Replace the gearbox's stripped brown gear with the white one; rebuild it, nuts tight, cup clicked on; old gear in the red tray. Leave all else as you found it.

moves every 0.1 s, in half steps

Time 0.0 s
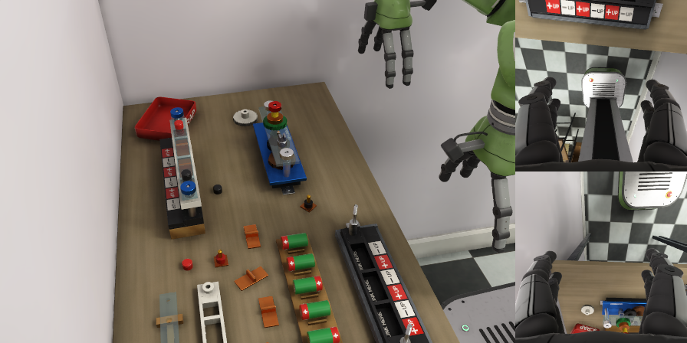C541 R560639491500600500523500403126t518426647i518574647m482574647r482426647e627601464 L577640385500600499477501597126t518574647i518426647m482426647r482574647e648601367

R502498500 L502498500
R502494500 L502494500
R502484500e500486500 L502484500e500486500
R504470500e502472500 L502470500e500472500
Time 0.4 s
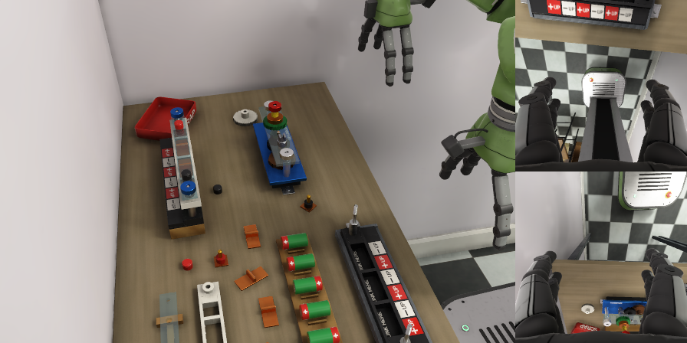C541 R560637491500600500523500403126t518426647i518574647m482574647r482426647e627600464 L577637385500600499477501597126t518574647i518426647m482426647r482574647e647600367

R504454500e500458500 L504454500e500458500
R502446498e500450500 L504448498e500450500
R502444498e498448500 L502446498e500448500
R502450500e500452500 L502452500e500452500
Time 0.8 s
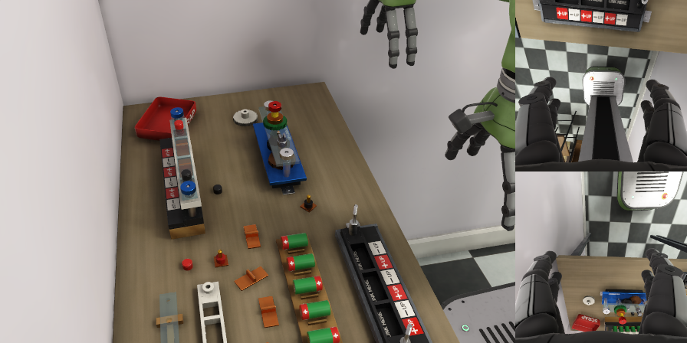C541 R560627491500600500523500403126t518426647i518574647m482574647r482426647e627591464 L577627385500600499477501597126t518574647i518426647m482426647r482574647e647590367

R502452500e500454500 L502452500e500454500
R502456500e500456500 L502456500e500456500
R502454500e500454500 L502454498e500454500
R502452500e500454500 L504452500e500454500
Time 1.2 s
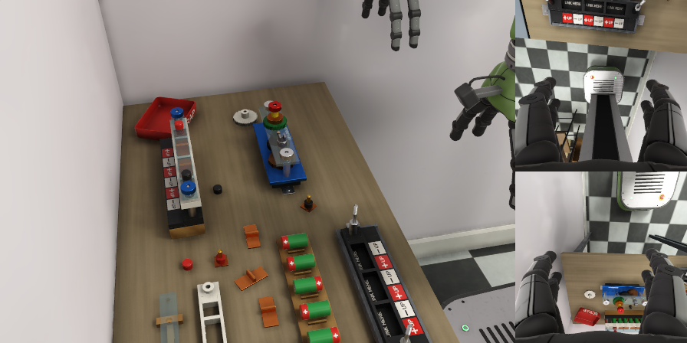C541 R560617491500600500523500403126t518426647i518574647m482574647r482426647e627581464 L577618385500600499477501597126t518574647i518426647m482426647r482574647e647581367

R504452500e500454500 L504452500e500454500
R504454500e502456500 L502456500e500456500
R502462498e500460500 L502462498e500460500
R502474498e502470498 L502474498e502470498
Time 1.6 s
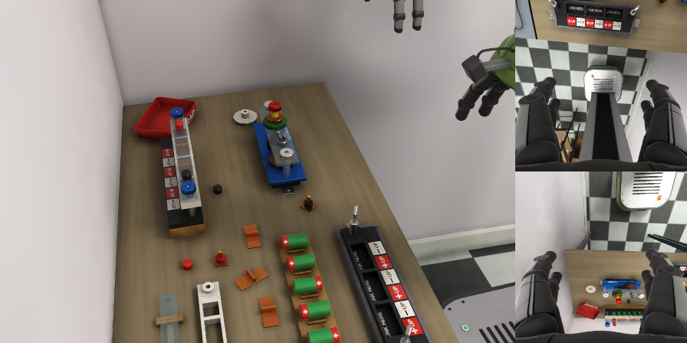C541 R560609491500600500523500403126t518426647i518574647m482574647r482426647e627572464 L577609385500600499477501597126t518574647i518426647m482426647r482574647e647572367

Re502488500 Le502488500
R502496500e502498500 Le502498498
hold
hold
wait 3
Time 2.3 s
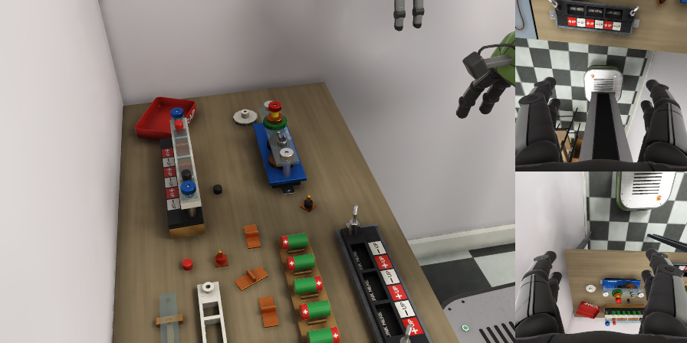C541 R560608491500600500523500403126t518426647i518574647m482574647r482426647e627570464 L577609385500600499477501597126t518574647i518426647m482426647r482574647e648570367

hold
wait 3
B503499500
B510497498
B522494496
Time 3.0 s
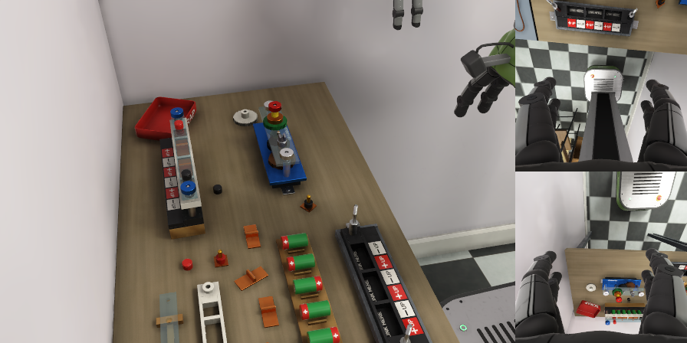C541 R559608492500600500523500403126t518426647i518574647m482574647r482426647e626570464 L575608385499600500477500597126t518574647i518426647m482426647r482574647e646570367

B534491494
B544488493
B551486492
B555485491
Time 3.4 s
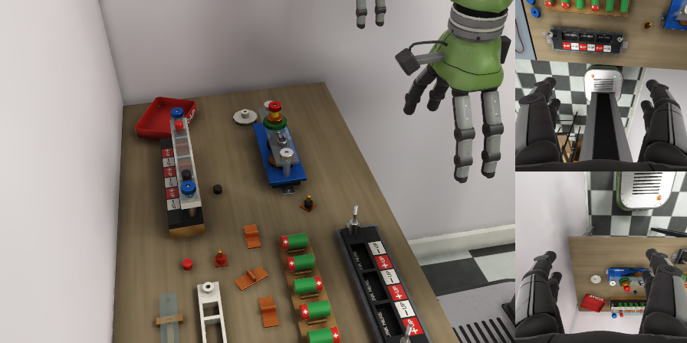C541 R540608494500600500521500402126t518426647i518574647m482574647r482426647e610570465 L555609388500600500479500598126t518574647i518426647m482426647r482574647e628570368

B556484490
B553485490
B549486492
B542488493
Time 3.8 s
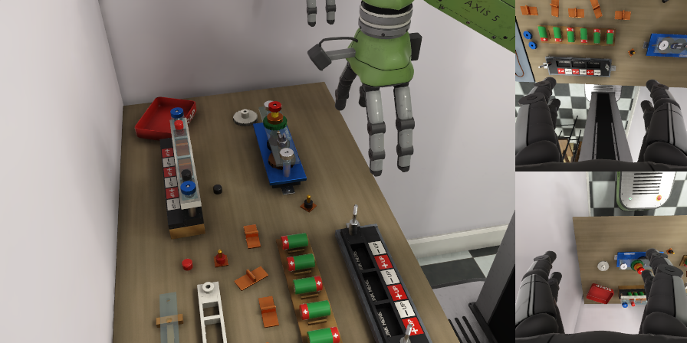C541 R519609499500600500518500402126t518426647i518574647m482574647r482426647e588570468 L531609392500600499482501598126t518574647i518426647m482426647r482574647e604570370

B533491495
B522494496
hold
hold
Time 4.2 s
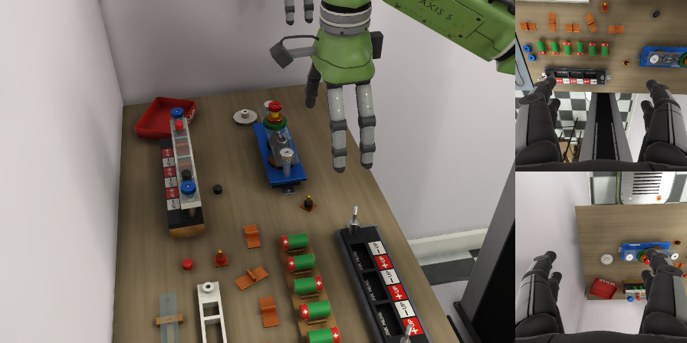C541 R511609501501600500517500402126t518426647i518574647m482574647r482426647e579570469 L522609394501600499483501599126t518574647i518426647m482426647r482574647e593570371

hold
L508496499
hold
hold
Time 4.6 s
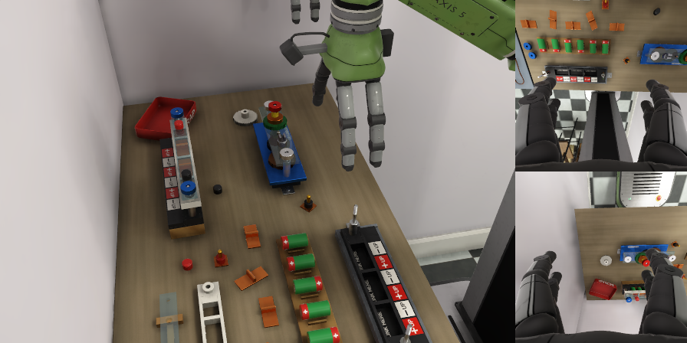C541 R514608500500600500517500402126t518426647i518574647m482574647r482426647e579570469 L525608393500600499483500599126t518574647i518426647m482426647r482574647e593570371

hold
hold
hold
hold
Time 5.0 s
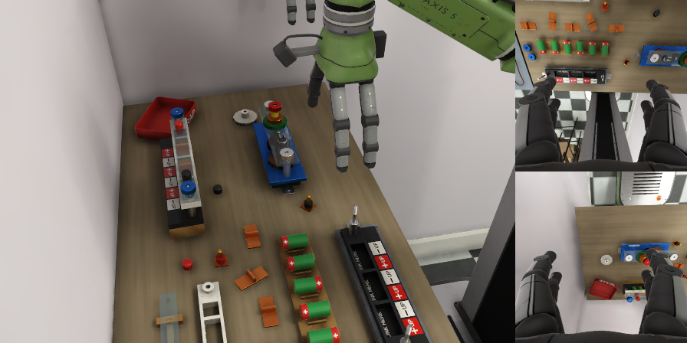C541 R512609501500600500517500402126t518426647i518574647m482574647r482426647e579570469 L523609394500600499483501599126t518574647i518426647m482426647r482574647e593570371

hold
hold
hold
hold
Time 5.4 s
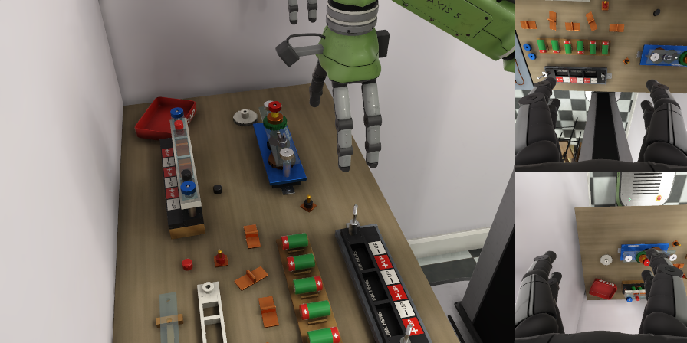C541 R513608500500600500517500402126t518426647i518574647m482574647r482426647e579570469 L524608393500600499483501599126t518574647i518426647m482426647r482574647e593570371

hold
hold
hold
hold
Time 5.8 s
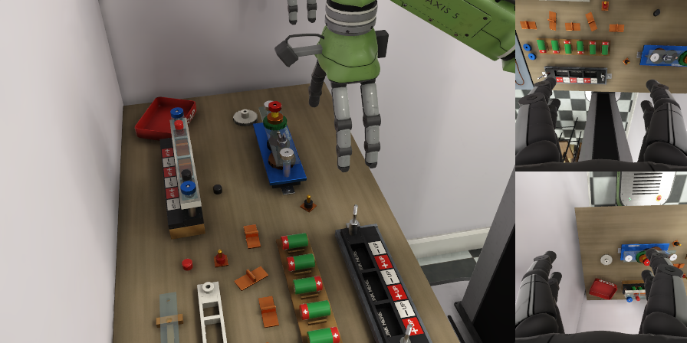C541 R513608500500600500517500402126t518426647i518574647m482574647r482426647e579570469 L524608394500600499483501599126t518574647i518426647m482426647r482574647e593570371

hold
R497508486500498500500t500502500i500498500m500498500r500502500 L501510486500482500500t500498500i500502500m500502500r500498500
R491518471500494500500t500508500i500492500m500492500r500508500 L499520472502460500500t500492500i500508500m500508500r500492500
R485530453500492500500t500512500i500488500m500488500r500512500 L498536454502436500500t500488500i500512500m500512500r500488500
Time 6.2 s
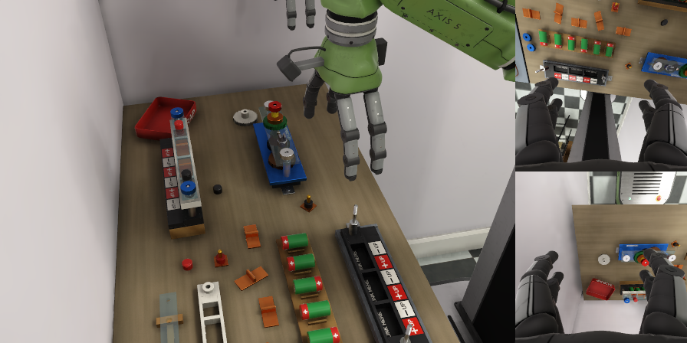C541 R511611497500600500520500402121t518431647i518568647m482568647r482432647e579572469 L523611390500600500465500594121t518569647i518431647m482431647r482569647e594572371

R482538437500490500500t500511500i500489500m500489500r500511500e502514496 L496546440500422500500t500489500i500511500m500511500r500489500e509534489
R481542430500488500500t500508499i500489499m500489499r500511499e503504494 L497552432498416500500t500492500i500511500m500511500r500489500e513528489
R481544428500486502500t500506500i500489500m500489500r500511500e505498493 L497552432498414500500t500494500i500511500m500511500r500489500e513528489
R481544428498486502500t500505500i500489500m500489500r500511500 L497552432500412500500t500495500i500511500m500511500r500489500
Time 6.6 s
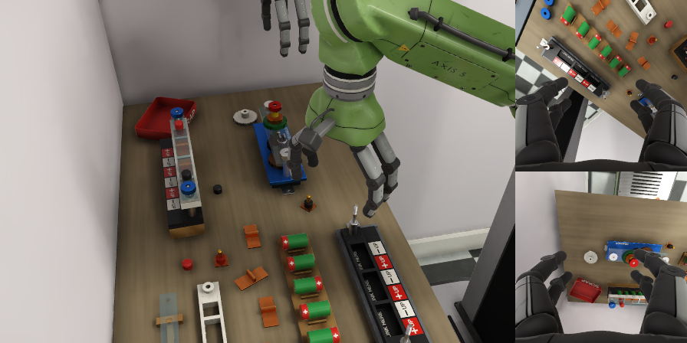C541 R507620483501600501528500404095t518443647i518554647m482554647r482446647e580574466 L522622377500600500418500558096t518557647i518446647m482446647r482555647e596579368

R479544428498488502500t500506500i500488500m500488500r500512500 L497552432500412500500t500495500i500511500m500511500r500489500
R477544430500488502500t500507500i500489496m500489496r500511496 L495552432498414500500t500493500i500511500m500511500r500489500
R477546432500488500500t500508500i500489491m500489491r500512491 L496552436498416500500t500492500i500511500m500511500r500489500
R479544432498488500500t500509500i500488485m500488485r500513485 L497540448498428500500t500491500i500511500m500511500r500489500
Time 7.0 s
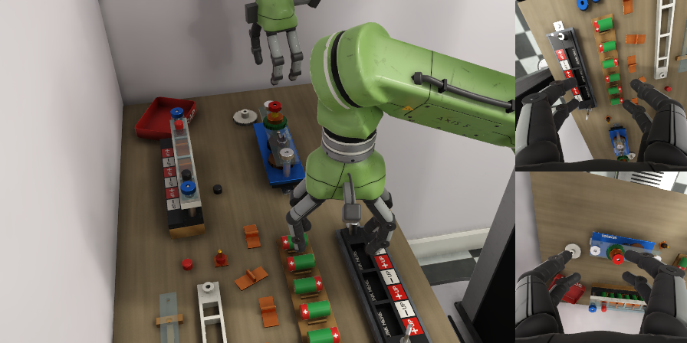C541 R502630468501600501537500407072t518451647i518539641m482539641r482461641e578578465 L521633363500600501400500501075t518549647i518458647m482458647r482542647e596587367

R479542434498488502500t500509496i500488487m500488487r500511487 L500528464498446500500t500491500i500505500m500505500r500495500
R485534445498490502500t500509492i500489492m500489492r500510492 L502514482498470500500t500491500i500504500m500504500r500496500
R490522463498492502500t500509489i500495497m500495497r500505497 Lt500492500
R496510482t500512488i500496500m500496500r500504500 L502498500t500496499i500511498m500511498r500489498
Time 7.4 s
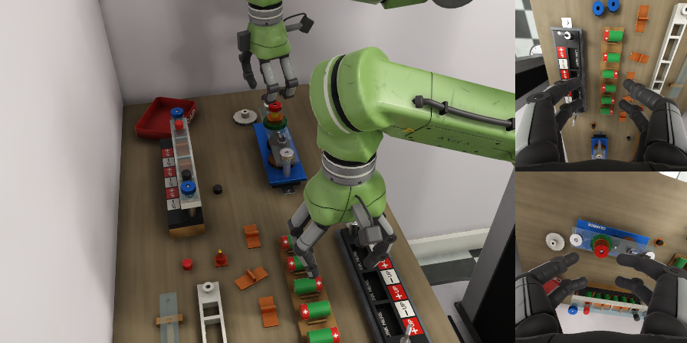C541 R499636458501600500543500410048t518464637i518528630m482528630r482472630e575582463 L521636360500600500402500482059t518538647i518463647m482463647r482537647e596589366

Rt500511491i500496500m500496500r500504500 Lt500482496i500530492m500530492r500470492
Rt500508495 Lt500495499i500505499m500505499r500495499
R502498500t500506499 Lt500502501i500490502m500490502r500510502
Rt500502501i500488495m500488495r500512495 Lt500508502
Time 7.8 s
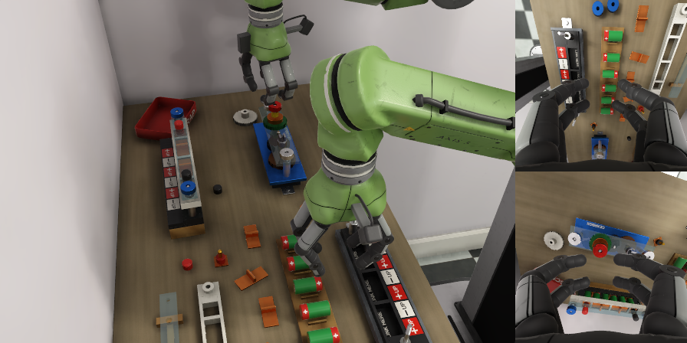C541 R499636458500600500543500410033t518475631i518524631m482524631r482476630e575582463 L521636360500600500402500482047t518533646i518471646m482471646r482530646e596589366

Rt500502500i500499500m500499500r500501500
Ri500502501m500502501r500498501
Li500499500m500499500r500501500
hold
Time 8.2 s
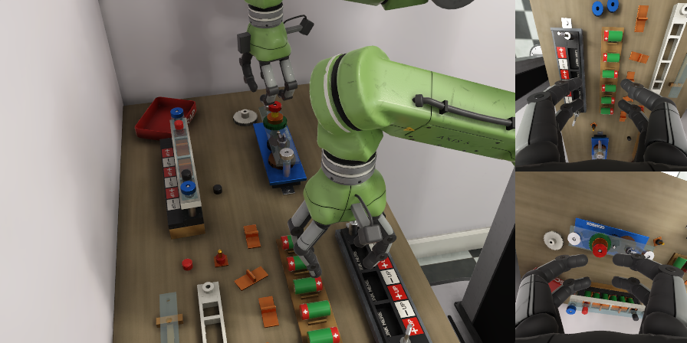C541 R499636458500600500543500410032t518476631i518524631m482524631r482476631e575582463 L521636360500600500402500482056t518536647i518464647m482464647r482536647e596589366

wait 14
R504498502 L504498500
hold
hold
hold
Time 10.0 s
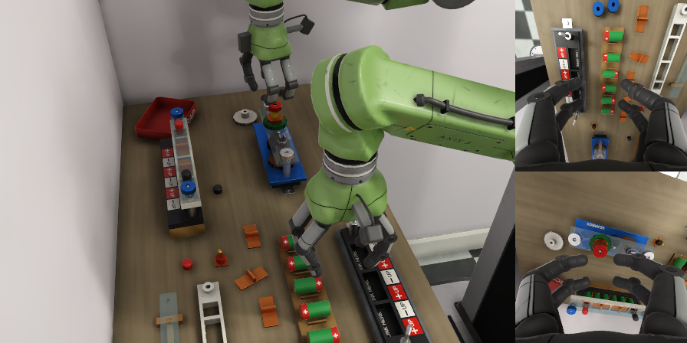C541 R499636458500600500543500410032t518476631i518524631m482524631r482476631e575582463 L521636360500600500402500482056t518536647i518464647m482464647r482536647e596589366

R500502504500532500500
R497506510500566500500
R497514514500592500500
R500520516500600500500
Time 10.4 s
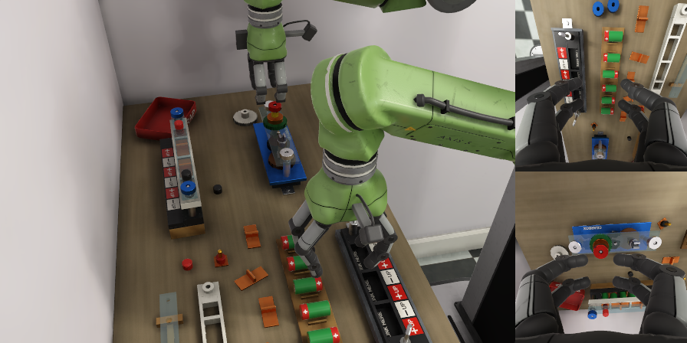C541 R498638460500600500505500400032t518476631i518524631m482524631r482476631e575584463 L521636359500600500402500482056t518536647i518464647m482464647r482536647e596589366

R502524516500596500500
R503522514500582500500 L502498502
R505522508500550500500
R504524502500520500500
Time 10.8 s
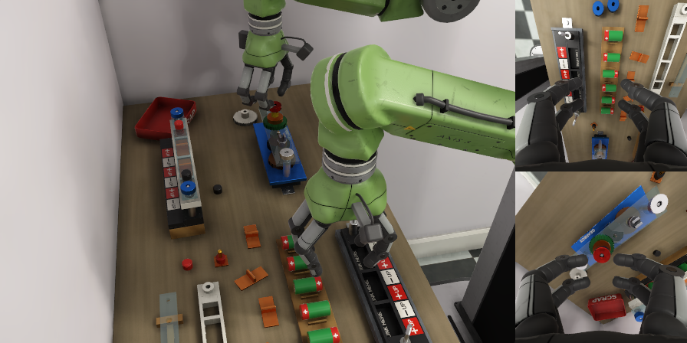C541 R498643462500600500452500412032t518476631i518524631m482524631r482476631e575589464 L521635360500600500402500482056t518536647i518464647m482464647r482536647e596589366

R502522500
R502518500
hold
hold
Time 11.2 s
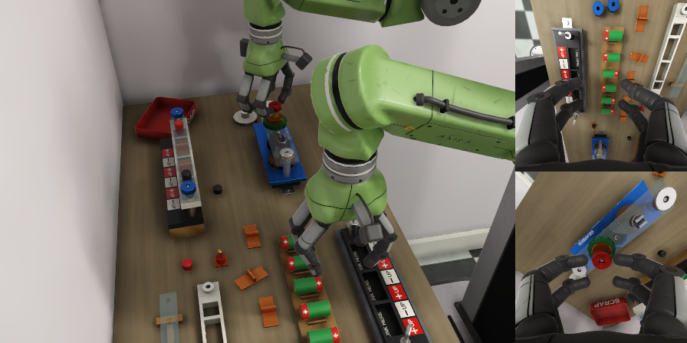C541 R498646462500600500450500413032t518476631i518524631m482524631r482476631e575590464 L521635360500600500402500482056t518536647i518464647m482464647r482536647e596589366

hold
R502500500
Re496512500 Le498498500
hold
hold
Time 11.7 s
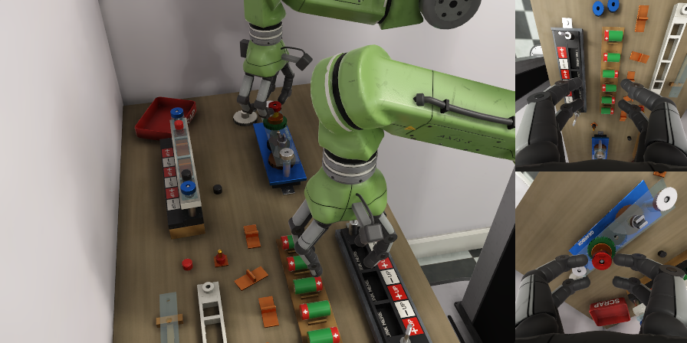C541 R498647462500600500450500413032t518476631i518524631m482524631r482476631e575592464 L521636360500600500402500482056t518536647i518464647m482464647r482536647e596589366

hold
R502500500502498500500t500503500i500498500m500498500r500502500
R502500500500496500500t500509500i500492500m500492500r500508500
R502498500500494500500t500512500i500488500m500488500r500512500
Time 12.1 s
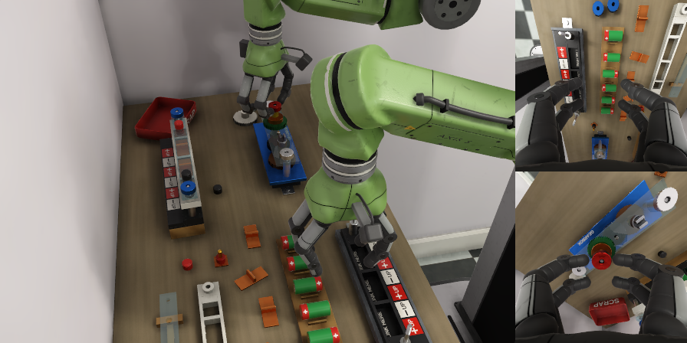C541 R498647462500600500452500413027t518479631i518522631m482522631r482478631e575591464 L521635360500600500402500482056t518536647i518464647m482464647r482536647e596589366

R502498500500494500500t500500499i500498499m500498499r500502499
R502498500500494500500t500501498i500494496m500496497r500504497
R502500498500486500500t500505495i500488492m500493494r500507494
R499498492500448500500t500508495i500486491m500489493r500511493
